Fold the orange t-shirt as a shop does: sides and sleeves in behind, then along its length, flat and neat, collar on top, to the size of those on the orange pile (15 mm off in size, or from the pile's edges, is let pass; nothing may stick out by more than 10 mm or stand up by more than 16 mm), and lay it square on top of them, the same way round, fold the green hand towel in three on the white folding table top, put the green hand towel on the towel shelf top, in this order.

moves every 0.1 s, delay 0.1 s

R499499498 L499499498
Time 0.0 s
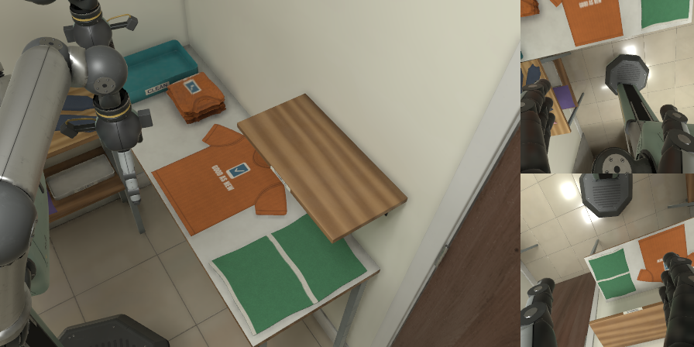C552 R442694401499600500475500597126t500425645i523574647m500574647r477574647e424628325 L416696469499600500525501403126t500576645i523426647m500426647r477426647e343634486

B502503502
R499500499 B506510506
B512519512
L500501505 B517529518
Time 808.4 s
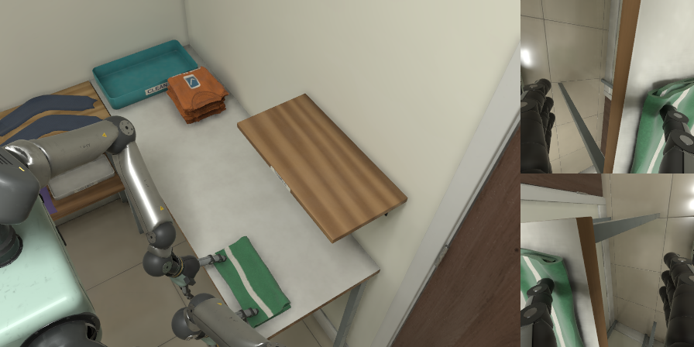C552 R485852381544585527427552456126t500424645i523574647m500574647r477574647e508748320 L462851422544586527573448544126t500575645i523426647m500426647r477426647e411747470

R493502496502500497500 L493502495501500497500
R493501496502500498500 L493502495501500498500
R494501497501500498500 L493502495501500498500t500497502
R494502496501500498500 L493503495502500498500
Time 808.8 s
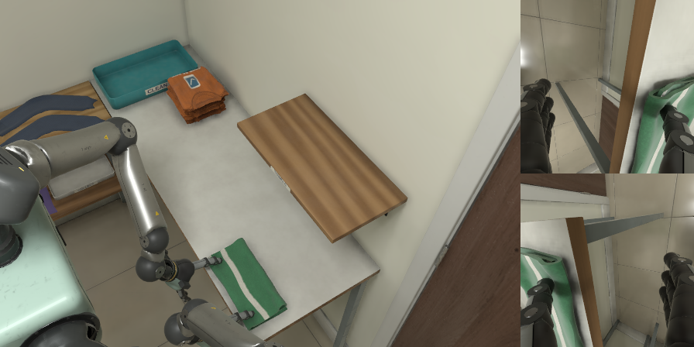C552 R482852380548583529429556457126t500424645i523574647m500574647r477574647e507749321 L460851420547583528571445543126t500575644i523426647m500426647r477426647e412747469

R495502496502500498500 L493502496502500498500
R495501497502500498500 L494502496501500498500
R494501497501500498500 L494502496501500498500
R494502497501500498500 L494502496501500498500t500495503
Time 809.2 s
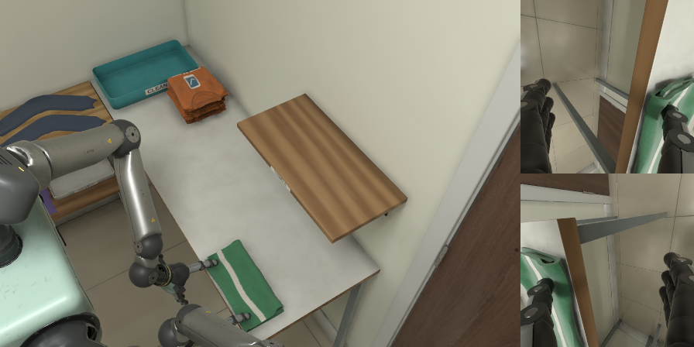C552 R481853378550581531430559459126t500424645i523574647m500574647r477574647e506750322 L457852419550581530569441542126t500577645i523426647m500426647r477426647e415748467

R495502497501500498500 L495502496501501498500
R496501497501500498500 L496502496t500493503
R495501497 L496501496501500499500
R495502497501500499500 L495502496501500499500t500493502
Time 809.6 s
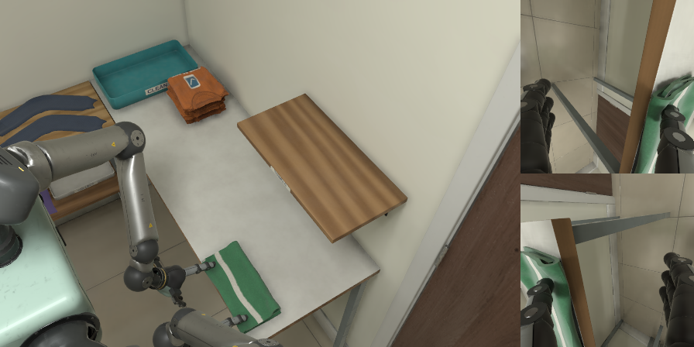C552 R479854377553579532433562460126t500424645i523574647m500574647r477574647e505752324 L455853418553579532568439541126t500577645i523426647m500426647r477426647e418747465

R496502497501500498500 L495502497500500499500
R497501498 L496502498500500499500t500493502
R496501498501500499500 L496502497501500499500
R497501498501500499500 L496502497501500499500
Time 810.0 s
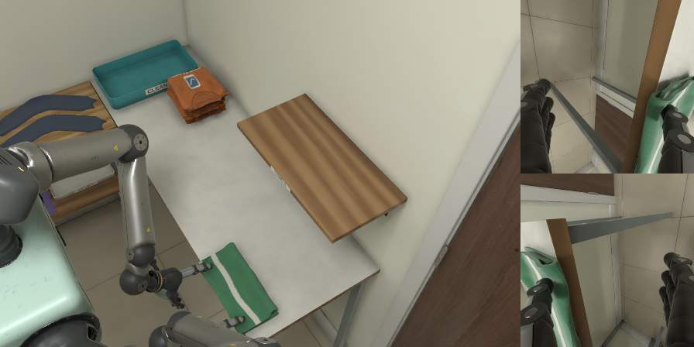C552 R477855376555577533434564460126t500423645i523574647m500574647r477574647e504753325 L453854417555577533566436540126t500576645i523426647m500426647r477426647e421748463

R498500498t500504502
L499501499
L499501499
R499500500
hold
R499498500 L499499499t500493503
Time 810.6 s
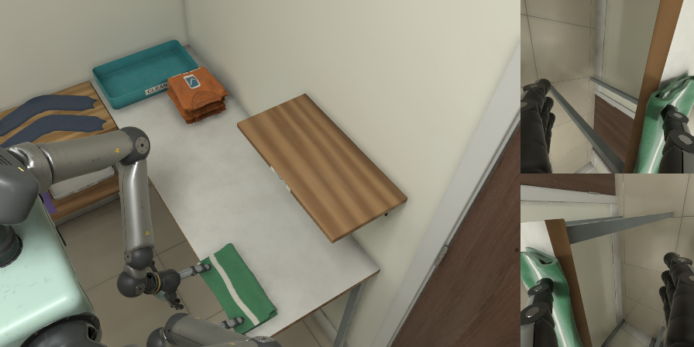C552 R476855376555576534435565461126t500424645i523574647m500574647r477574647e503754326 L453854416556576533565435539126t500576645i523426647m500426647r477426647e422748462

R500495500t500504501 L499496499
R502493501t500504501 L501494500
R505494502 L503494501
R507496504 L504496502
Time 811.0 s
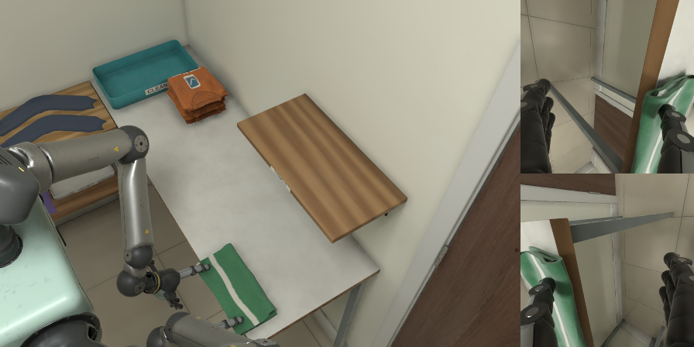C552 R477853376555576533434564461126t500426646i523574647m500574647r477574647e504754324 L453852416555576533565435539126t500573646i523426647m500426647r477426647e421748463

R508499505t500498499 L504500503t500499501
R506503504t500497499 L504503502t500501500
R503505502 L502505501
R501505501 L501506500t500501499
